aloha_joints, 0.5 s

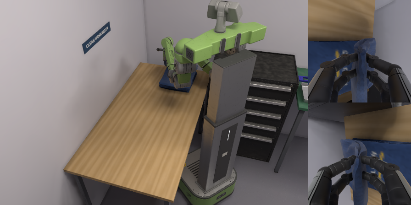R joints -18 -17 65 79 95 143 -5, 515 -178 233, 33 -37 -87, -58 65 -50, 3, tips 19 -12 145, 18 8 143, -18 8 144, -18 -11 145. L joints -20 21 33 68 151 109 -59, 663 -42 233, 45 -28 -85, 57 -64 52, 3, tips 19 11 145, 18 -7 143, -18 -8 144, -18 10 145. Torso joints 760. Base. Camera -988 989 1344, 68 -36 -63, -50 -87 -4
[-0.345, 0.367, 0.576, 1.178, 2.641, 1.910, -1.034, 0.02, 0.019, 0.011, 0.145, 0.018, -0.007, 0.143, -0.018, -0.008, 0.144, -0.018, 0.010, 0.145, -0.312, -0.299, 1.137, 1.373, 1.650, 2.501, -0.081, 0.03, 0.019, -0.012, 0.145, 0.018, 0.008, 0.143, -0.018, 0.008, 0.144, -0.018, -0.011, 0.145, 0.760, 0.000, 0.000, 0.000]

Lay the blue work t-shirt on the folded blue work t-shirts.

[-0.323, 0.303, 0.587, 1.219, 2.651, 1.923, -1.066, 0.00, 0.019, -0.007, 0.135, 0.018, 0.017, 0.130, -0.018, 0.017, 0.130, -0.018, -0.017, 0.129, -0.364, -0.329, 1.094, 1.414, 1.651, 2.486, -0.014, 0.00, 0.018, 0.008, 0.135, 0.018, -0.015, 0.131, -0.018, -0.017, 0.130, -0.018, 0.017, 0.129, 0.760, 0.000, 0.000, 0.000]
